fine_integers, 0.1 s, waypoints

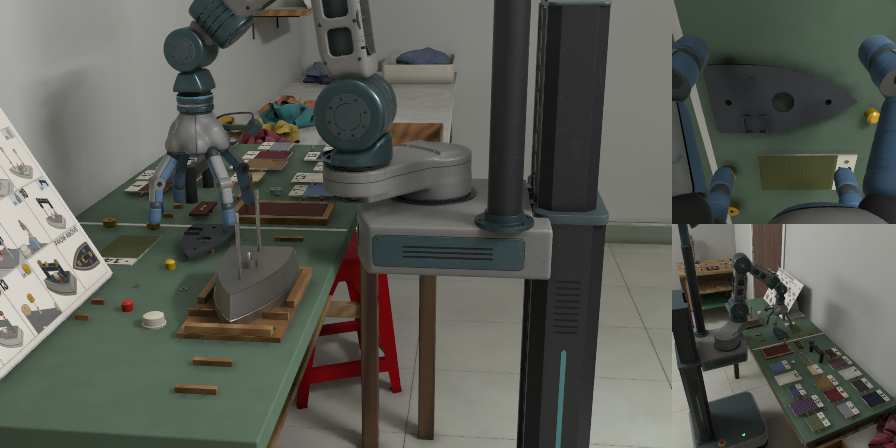R 438 97 74, 0 0 -100, 71 71 0, 158, tips 0 -88 158, 88 0 157, 0 88 157, -88 0 158. Base. Camera -13 1470 493, 15 -94 -31, -99 -15 -2
43836,9664,7369,12007,29027,-5,15765,0,-8849,15757,8803,0,15702,0,8816,15737,-8807,0,15781,0,0,0

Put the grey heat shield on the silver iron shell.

43823,9210,6886,12010,28957,-70,15834,0,-8971,15699,8872,0,15705,0,8886,15694,-8853,0,15795,2,1,2
